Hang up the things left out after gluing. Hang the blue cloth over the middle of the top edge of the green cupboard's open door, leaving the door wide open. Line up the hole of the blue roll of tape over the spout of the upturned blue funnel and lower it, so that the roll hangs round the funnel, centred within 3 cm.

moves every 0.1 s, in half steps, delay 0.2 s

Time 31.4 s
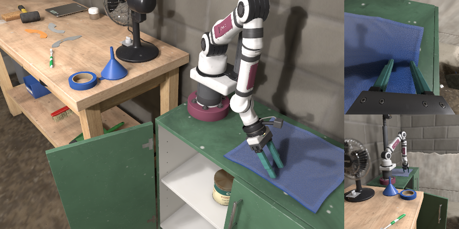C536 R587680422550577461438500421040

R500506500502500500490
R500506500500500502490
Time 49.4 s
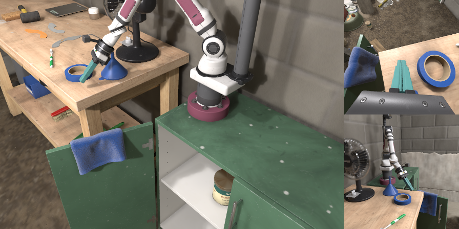C536 R410651515440576475462500592015

R466502560500512500500
R471522548500510502500
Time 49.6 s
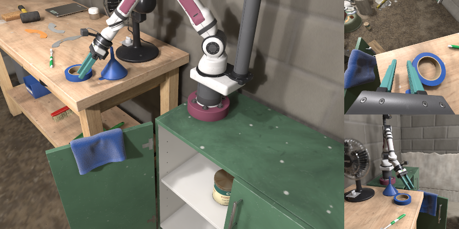C536 R408649520439576477465500594043

R480534531
R489536513502504500500
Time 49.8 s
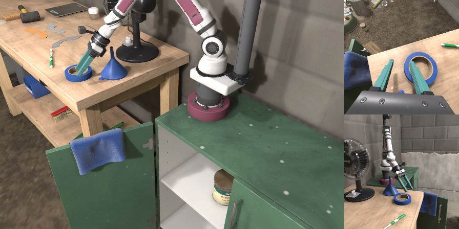C536 R404651526438576479468501595046

R494530504
R498518500
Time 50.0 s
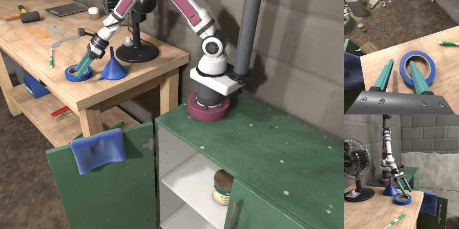C536 R403655528438576480469500595046

hold
hold
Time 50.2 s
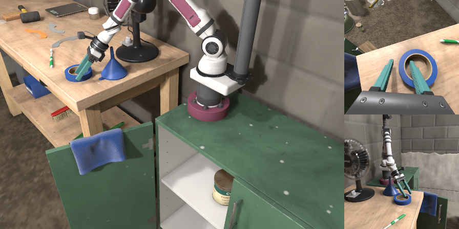C536 R403657528438576480470500595046

R500500500500500502460
R500500500500500500460
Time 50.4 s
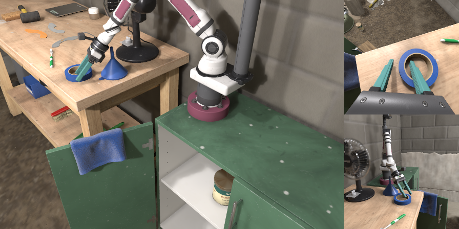C536 R403657528438576481470500595046

R500500500500500500460
R500500500500500500460
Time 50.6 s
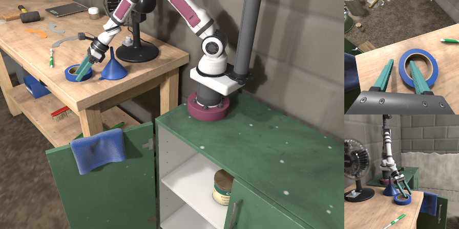C536 R403657528438576480470500595040

hold
hold
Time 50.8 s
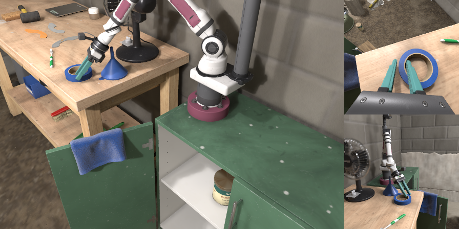C536 R403657528438576480470500595019

hold
hold
R504480500
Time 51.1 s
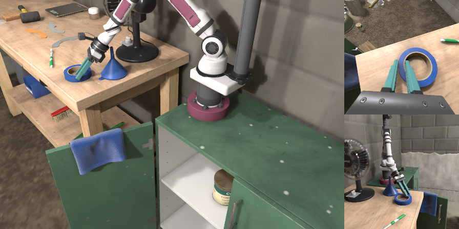C536 R403657528438576480470500595019

R508458503
R512432503500502500500
R516414503
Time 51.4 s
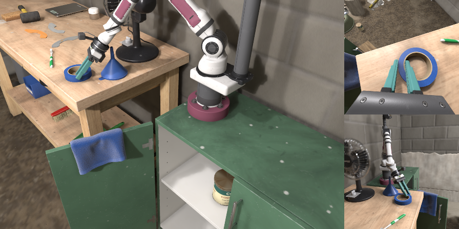C536 R403654528438576481470500595019

R520402503
R526400504500502500500
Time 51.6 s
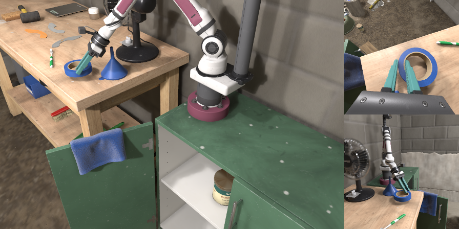C536 R405646528438576481471500596019

R538406504500504500500
R552418507500504500500
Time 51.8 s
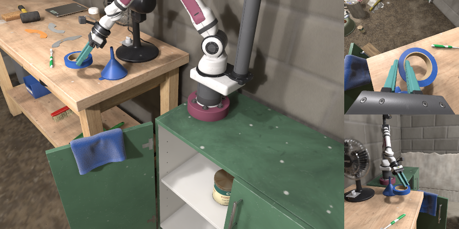C536 R407636528438576481471500596019

R569440510500506500500
R581462513500508500500
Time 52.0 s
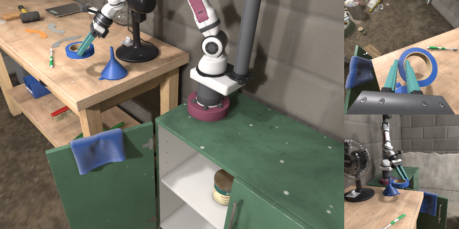C536 R412626529437576483473500596019

R587484512500508498500
R585500511500508498500
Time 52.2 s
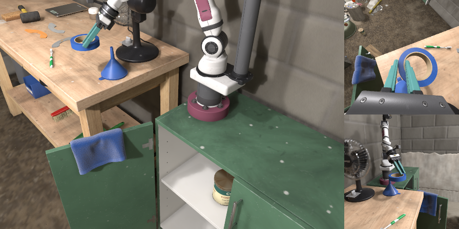C536 R420621530436575484476500597019

R567506510500506498500
R544506507500504498500
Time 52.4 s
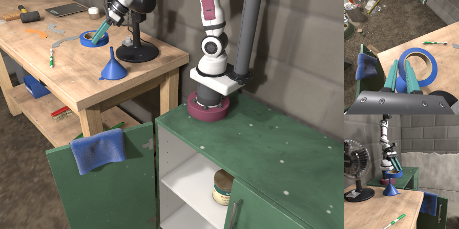C536 R429619532436575486479500598019

R526506504500502498500
R514502503
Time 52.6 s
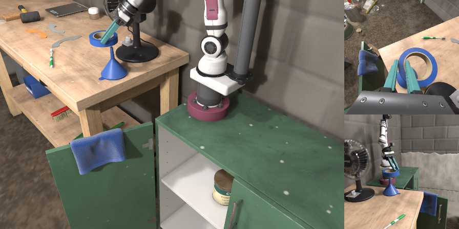C536 R435620533435575488481500598019

R506500500
hold
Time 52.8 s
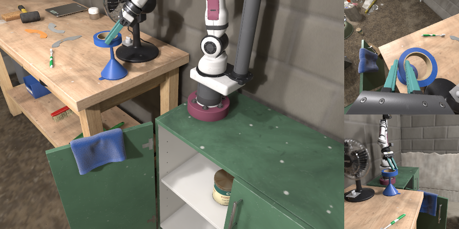C536 R437620533436576488482500598019

hold
hold
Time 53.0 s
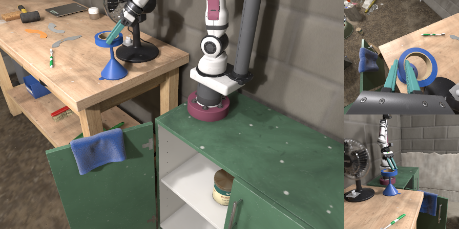C536 R438620533436576488482500598019

R502518500
R506538498
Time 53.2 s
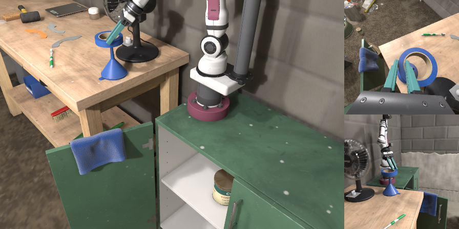C536 R438620533436576488482500598019

R506556494
R506566494
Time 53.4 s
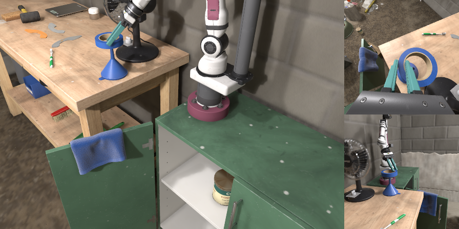C536 R438624533436576488482500598019

R506572496
R506570500
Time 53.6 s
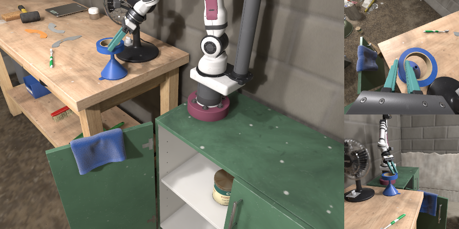C536 R439631532436576488481500598019

R502560500
R502548500
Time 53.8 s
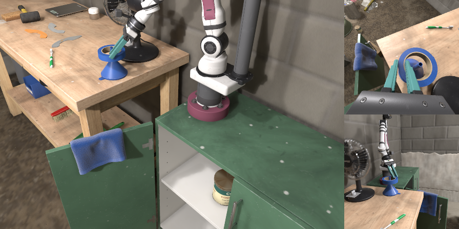C536 R439639532436576488482500598019

R500534500
R500524500
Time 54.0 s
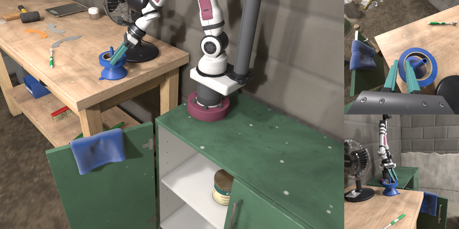C536 R439644532436576488482500598019

R500512500
hold
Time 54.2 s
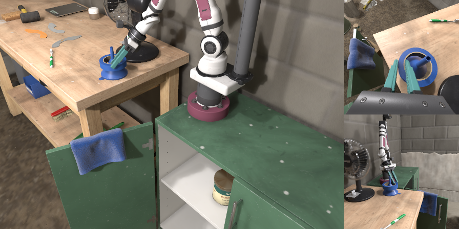C536 R439647532436576488482500598019

hold
hold
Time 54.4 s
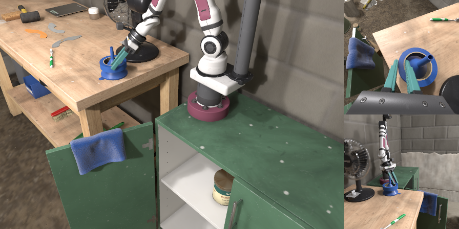C536 R439648532436576488482500598019

hold
R500500500500502500510
R500500500500502500506
hold
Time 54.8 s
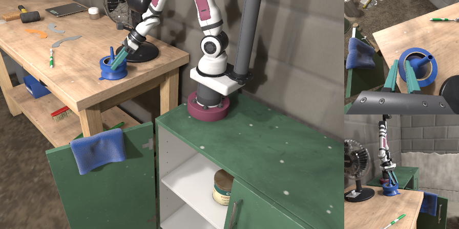C536 R439647532436576488482500598019

hold
R502490500
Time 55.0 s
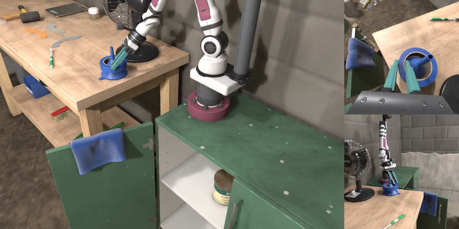C536 R439647532436576488482500598028

R506474500
R508458497500500500504
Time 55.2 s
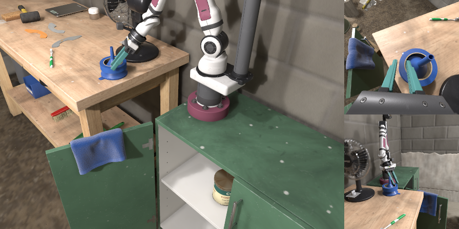C536 R439647532436576488482500598025

R508446493
R509434481500498500526
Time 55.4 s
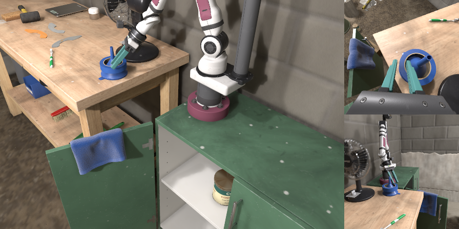C536 R440644532436576489483500598025

R508426466
R509426458500500500528
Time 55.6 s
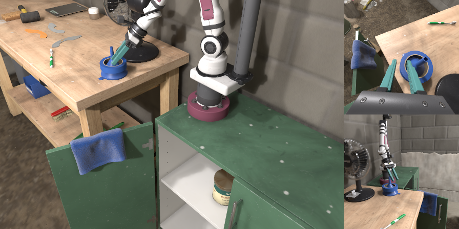C536 R441638531436576489482500598035

R507428456
R506440462498500500515
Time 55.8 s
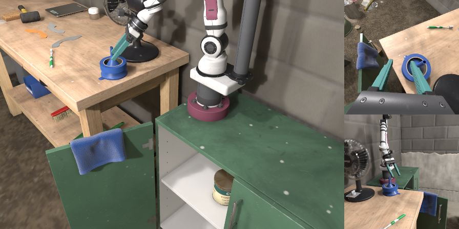C536 R442630527436576489482499598057

R504454470
R501472482
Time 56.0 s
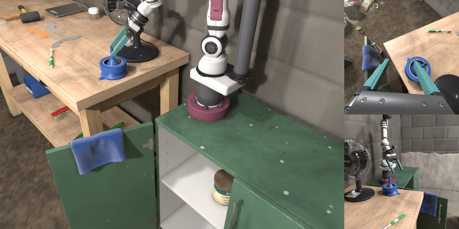C536 R443622523436576489483499598077

R501488492
hold
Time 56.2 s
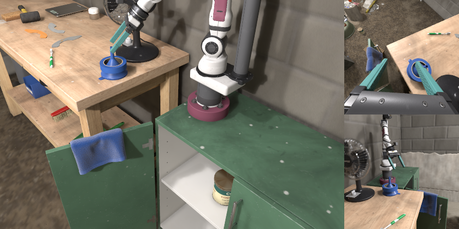C536 R443618520436576489483500598080

hold
hold
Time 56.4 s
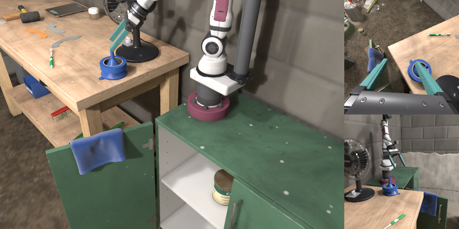C536 R444617520436576489482500598080

hold
hold
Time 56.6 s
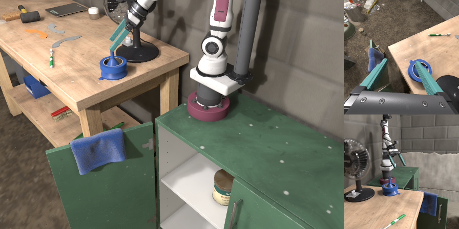C536 R444617520436576488482500598080

hold
hold
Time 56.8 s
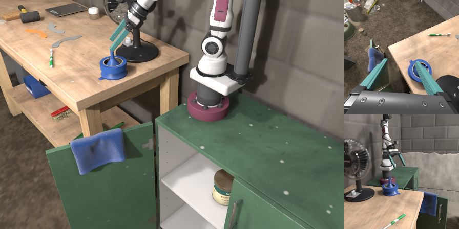C536 R444617520436576488482500598080

hold
hold
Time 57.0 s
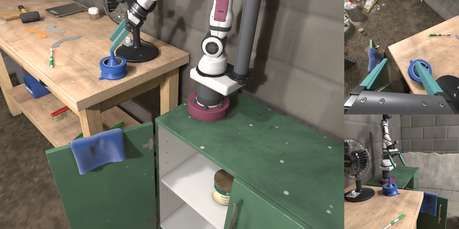C536 R444617520436576488482500598080

hold
hold
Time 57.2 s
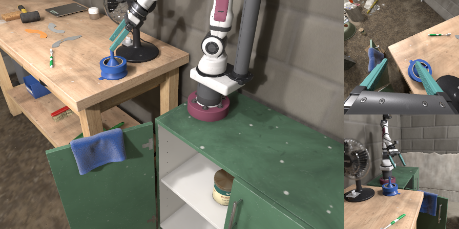C536 R444617520436576488482500598080

done
